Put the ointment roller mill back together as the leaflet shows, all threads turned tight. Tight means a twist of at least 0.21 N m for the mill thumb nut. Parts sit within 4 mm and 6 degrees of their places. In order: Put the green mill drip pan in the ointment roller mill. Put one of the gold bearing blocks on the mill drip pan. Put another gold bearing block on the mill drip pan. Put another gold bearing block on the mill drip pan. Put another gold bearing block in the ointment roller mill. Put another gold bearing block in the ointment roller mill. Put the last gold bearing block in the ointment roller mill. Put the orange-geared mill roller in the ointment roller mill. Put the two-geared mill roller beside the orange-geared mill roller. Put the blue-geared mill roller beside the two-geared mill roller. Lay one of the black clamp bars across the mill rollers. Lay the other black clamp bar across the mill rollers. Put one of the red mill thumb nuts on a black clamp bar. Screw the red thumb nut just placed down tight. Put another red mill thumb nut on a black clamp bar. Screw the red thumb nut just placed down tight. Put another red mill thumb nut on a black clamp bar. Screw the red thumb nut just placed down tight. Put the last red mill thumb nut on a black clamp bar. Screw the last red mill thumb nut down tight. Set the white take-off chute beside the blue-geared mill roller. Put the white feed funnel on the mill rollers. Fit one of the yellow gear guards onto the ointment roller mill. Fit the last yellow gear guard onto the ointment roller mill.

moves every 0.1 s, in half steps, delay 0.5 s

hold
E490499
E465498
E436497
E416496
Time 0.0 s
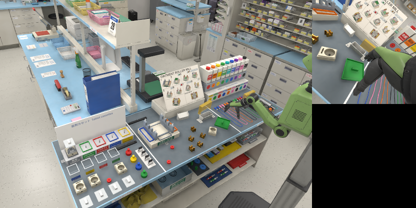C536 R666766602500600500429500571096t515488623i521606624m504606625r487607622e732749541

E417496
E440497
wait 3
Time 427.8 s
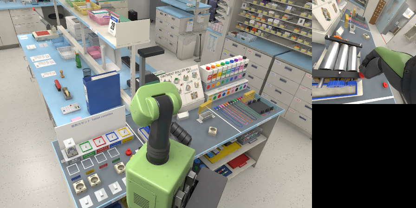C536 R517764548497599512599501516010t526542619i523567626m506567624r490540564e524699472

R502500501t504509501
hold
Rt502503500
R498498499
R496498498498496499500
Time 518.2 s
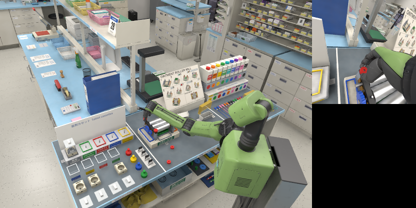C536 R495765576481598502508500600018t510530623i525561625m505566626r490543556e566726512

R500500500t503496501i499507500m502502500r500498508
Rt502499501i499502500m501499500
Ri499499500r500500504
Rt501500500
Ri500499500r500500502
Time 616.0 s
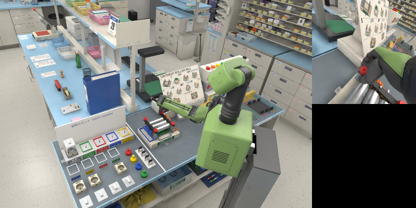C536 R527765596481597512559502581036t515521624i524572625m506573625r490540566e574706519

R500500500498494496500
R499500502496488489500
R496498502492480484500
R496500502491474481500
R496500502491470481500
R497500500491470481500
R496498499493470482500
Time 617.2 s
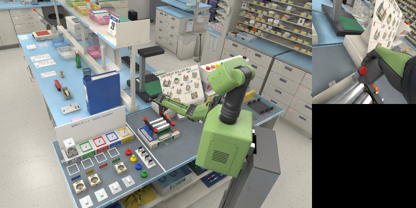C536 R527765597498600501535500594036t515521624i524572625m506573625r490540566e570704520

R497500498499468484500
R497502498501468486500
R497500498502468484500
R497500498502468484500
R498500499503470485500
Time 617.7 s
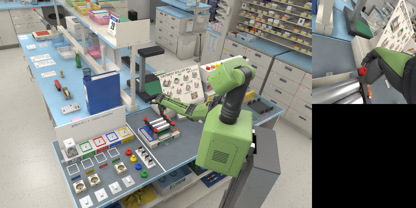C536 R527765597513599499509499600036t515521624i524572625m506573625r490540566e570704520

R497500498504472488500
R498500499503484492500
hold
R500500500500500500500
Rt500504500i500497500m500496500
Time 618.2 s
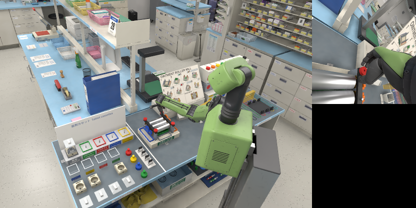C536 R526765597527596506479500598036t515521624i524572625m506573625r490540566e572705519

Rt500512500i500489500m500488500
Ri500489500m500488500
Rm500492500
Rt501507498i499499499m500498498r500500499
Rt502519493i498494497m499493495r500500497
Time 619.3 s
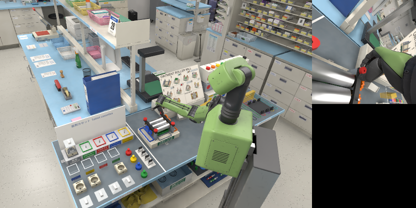C536 R527765597531594511467500594020t515529624i523565625m506564625r490540564e574706519

R499498502498514506500
R499498502497522510500r500501497
R500498503498528513500
R500498503498530513500
R502498501498530513500t505529488r500501499
R502498501499530514500
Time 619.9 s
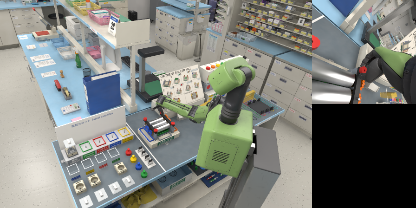C536 R527765597530595511468499595019t514530624i523564625m507564625r490541559e574706519

R502498501501530516500
R502498501501530516500
R502498501501530516500
R502498501501530516500
R503498500504530515500
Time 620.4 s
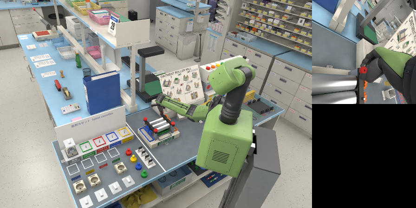C536 R527765597521598502492500600019t513530624i523564625m507564624r490542556e571704519

R503498500505530516500t507529488m499487495r500501500
R503498500505528516500
R501500498505528516500
R501500498507528518500
R501500498509526519500
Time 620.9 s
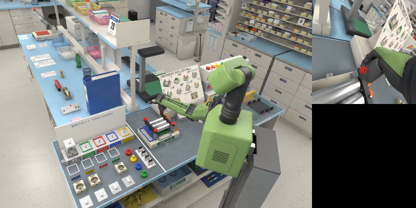C536 R527765597507600499519500598019t513530624i523564625m507564624r490542556e570704520

R501500498509526519500
R501500498508522516500
R501500498508516513500
R500500500504510508500
hold
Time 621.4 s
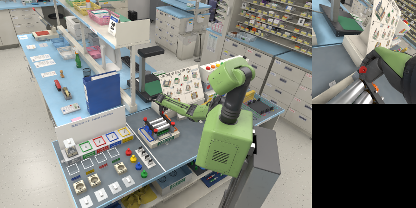C536 R527765597491599505547500588019t515530624i523564625m506563624r490543556e572705519

Rt503529488i498485495m500489497
hold
Rt502522492i498488496m500492498
Rt501508498i499496499m500497499
Rt500499500i500501500m500501500
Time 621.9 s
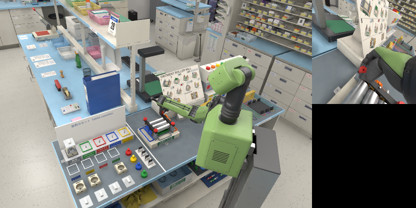C536 R527765597481597512559501580019t516530624i523564625m506563623r490543556e574706519

Rt500498500i500503500m500502500
Rt500498500i500504500m500503500
Rt501497500i500504500m500504500
Rt500493500i500505500m500508501r500498504
R498500499t500494500i500504500m500509501r500499505
Rt500496500m500504501r500499505
Rt500499500r500499505
Rr500499505
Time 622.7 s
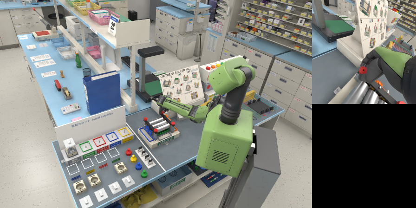C536 R527765597481597513560501580024t515527624i524567625m506565624r490543556e574706519

Rr500499504
hold
Rr500499501
hold
R500500500500498500500
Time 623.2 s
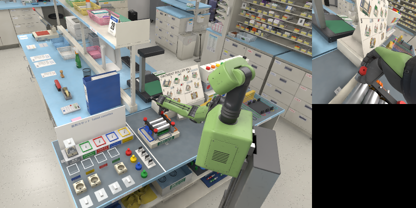C536 R527765597481597512559502580037t515521624i524572625m506573625r490541563e574706519

R500500500496494495500
R499500502496486489500
R496498502492478484500
R497498500491474481500
R496498502491472481500
R496500505493472482500
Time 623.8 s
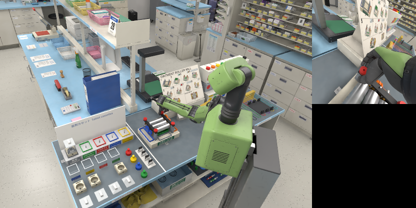C536 R527765597481597512559501581037t515521624i524572625m506573625r490540566e574706519

R489500524494478491500
R487502545496486502500
R494500548
R509500539500498503500t500504500
R527500525501502498500t499505500
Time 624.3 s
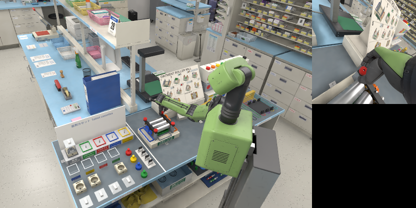C536 R527765597496600502538500593037t515521624i524572625m506573625r490540566e570704520

R537498510502504494500t498504500
R542498491502506491500t496504499
R536502475501508488500t493501499
R519504461t492496500
R494504458t493492501
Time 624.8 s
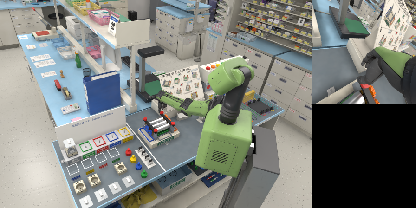C536 R526766606495600499531502595038t517519625i524572625m506573625r490540566e562696523

R472502467499498502500t496490502
R460502483498496506500t499488502
R459502505498494509500t503490502
R463502523500494510500t509494501
R482500534501496508500t512501501
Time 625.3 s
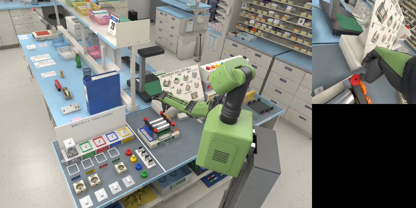C536 R533765602501600501536499593028t512530623i524572625m506573625r490540566e570701522

R504500535502498504500t511507500
R525500526501502498500t507509500
R539498511502504494500t503508499
R542498491502506491500t498509499
R535500473501508488500t494507499
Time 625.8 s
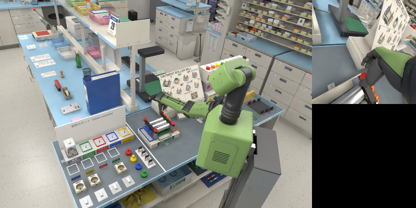C536 R525766604495600499532502595046t512511625i524572625m506573625r490540566e563698522

R516502462t492500500
R495504459t490494501
R473506465499498502500t491489502
R459506475498494503500t495485503
R461502476499490502500t500483503
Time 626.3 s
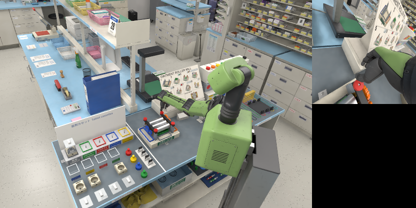C536 R532765606500600501536499593028t524529623i524572625m506573625r490540566e567699523

R467500473500486497500t507484503
R481498481497478490500t510492502
R496500492496472485500t505500500
R500500497497470483500t502505500
R500500500498468483500t501506499
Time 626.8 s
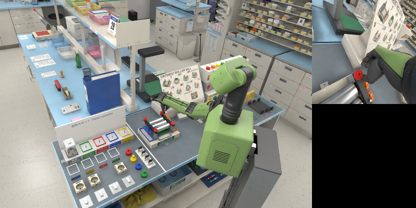C536 R529765599500600500533500594036t505522624i524572625m506573625r490540566e569702521

R498500499499468484500
R496502499501468486500
R497502498502468484500t500501500
R497500498502468484500
R495498496502468484500
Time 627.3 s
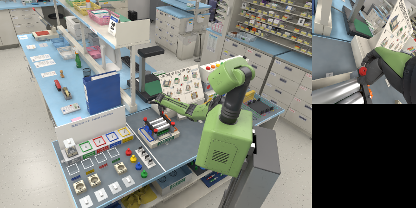C536 R527765597513599499508500600038t515519625i524572625m506573625r490540566e570704520

R495500496503468485500
R495500496503468485500
R498500496505472486500
R500500497503484492500
hold
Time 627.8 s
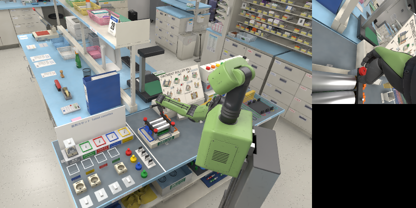C536 R527765597527596506479499598036t515521624i524572625m506573625r490540566e572705519

hold
R497500500500500500500t500504500i500496500m500497500
Rt500512500i500488500m500489500
Ri500488500
Rt500510500i500494500m500489500
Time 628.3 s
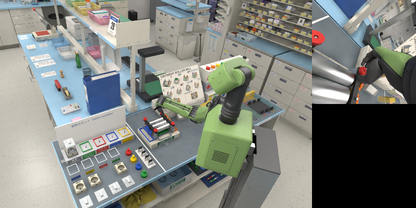C536 R527765596533593515460500592036t515521624i524572625m506573625r490540566e575706518

Rt500502499m501500500
Rt501513495i499493497m500495497r500500499
Rt502525490i498487495m499490494r500500497
Rt503532487i497483494m499486493
Rr500500497
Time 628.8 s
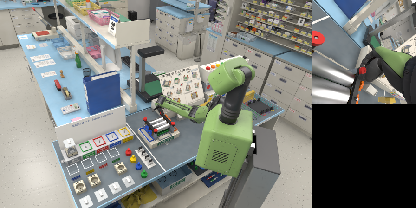C536 R526765597533593515460500592022t515527626i524564626m506564626r490540566e575706518

R500498500m500487495r500500497
Rt504530488
R500498500499506504500r500500497
R502498501498514506500
R500498503496522509500r500501497
R500500503495528514500
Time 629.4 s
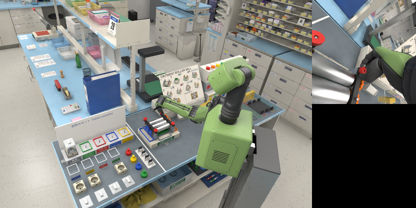C536 R526765596533593515460500592019t515529624i524563625m506564624r490540563e575706518

R502500501497532515500
R503498502497532515500t505531488r500501498
R503500502497532515500
R502500501499530514500
R502500501501530516500i497484494r500502499
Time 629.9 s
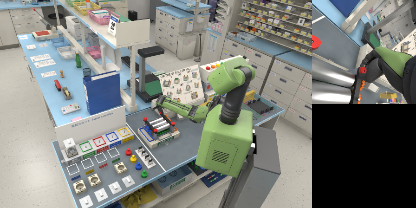C536 R526765597529595509472499596019t515529624i524563626m506563625r490541558e573705519

R503500500501530516500
R503500500501530516500
R503500500501530516500
R503500500503530517500
R503500500505530516500
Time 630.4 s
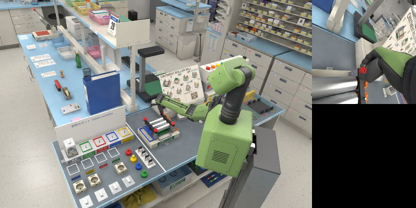C536 R526765597518598501497500600019t515529624i524563626m506563625r490542556e570704520

R501500498505530516500
R501500498505530516500
R502500497507528518500
R502500497509526519500
R502500497510526520500
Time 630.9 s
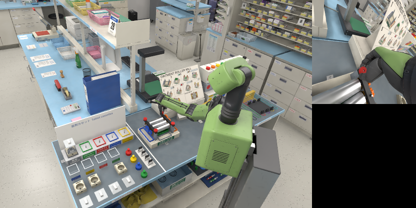C536 R527765597504600499525500597019t515529624i524563626m506563624r490544555e570704520

R502500497510526520500
R500500497507524518500
R500500497505518514500i497483493m500489496
R498500499504510508500
hold
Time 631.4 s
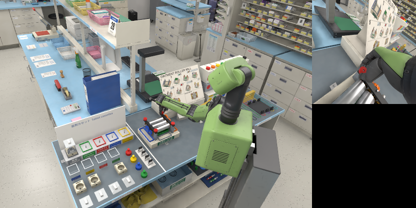C536 R527765597487599507552500586018t516529624i524563626m506563624r490544555e573705519

hold
Rt502523492i498487496m500492498
Rt501508498i500495499m500497499
Rt500499500i500501500m500501500
Rt500498500i500502500m500502500
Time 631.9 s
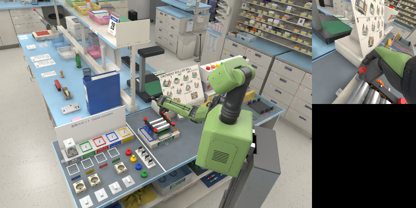C536 R527765597478596515564503577019t516529624i523563626m506562623r490544555e575706518

Rt500497499i499503499m500503500
R498500499t500496499i499504499m500504500
Rt500493500i500508500m500509501r500498504
Rt500495501i500506500m500510502r500499505
Rm500507502r500499505
Rm500500501r500499506
Rt500501500
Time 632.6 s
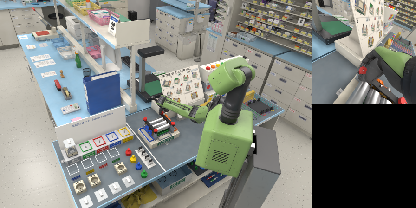C536 R527765597477596516564503576026t515525624i523567625m506566623r490544555e575706518

Rr500499504
Rr500499502
Rr500499502
hold
hold
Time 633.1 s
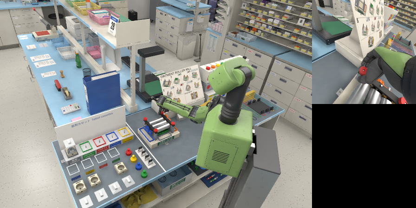C536 R527765597477596516564503576038t515521625i523573625m506573625r490541563e575706518

R498500499498494496500
R497500500496486489500
R496500502492478484500
R496498502491474481500
R496498502490472480500
R496498502490470480500
R496500502491470481500
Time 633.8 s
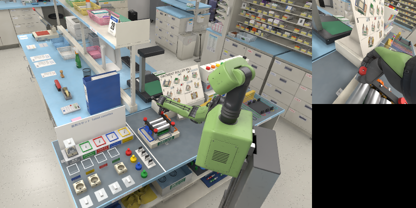C536 R527765597478596515563502577037t515521625i523573625m506573625r490540566e575706518

R497500500494468481500
R497500500496468482500
R497500500496468482500
R497500500497468483500
R497500498497468483500
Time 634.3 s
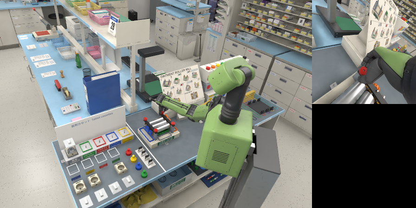C536 R527765597493600503544500590037t515521625i523573625m506573625r490540566e571704520

R497500498499468484500
R496500499499468484500
R497500498500468483500
R497500498502468484500
R497500498503466485500
